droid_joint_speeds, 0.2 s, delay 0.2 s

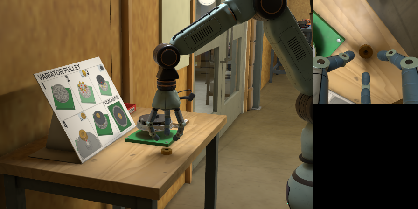R joints -31 15 99 -7 58 -74, 396 241 61, 0 0 -100, -33 95 0, 50, tips 0 -33 146, 28 17 146, -29 17 147. Torso joints 176. Base. Camera -123 1498 486, 39 -89 -23, -92 -40 0

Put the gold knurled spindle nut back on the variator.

[0.00, 0.00, 0.00, 0.00, 0.00, 0.00, 0.65, 0.000, 0.000, 0.000, 0.000, 0.000, 0.000, 0.000, 0.000, 0.000, 0.000, 0.000, 0.000, 0.00]
